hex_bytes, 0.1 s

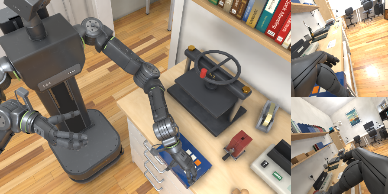R -179 576 323, 91 26 34, 39 -19 -90, 81, tips 13 -10 103, 18 89 104, 3 90 105, -11 90 102, -24 88 86. L 128 909 293, -9 95 -31, -84 9 53, 81, tips 13 10 103, 18 -89 104, 3 -90 105, -11 -90 102, -24 -88 86. Camera 991, 0 81 59, 100 0 0

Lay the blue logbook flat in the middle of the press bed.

8037FB7FF800800800000800800800800800800800800800800800800800800800801800800800800800000800800800800800800800800800800800800800800800
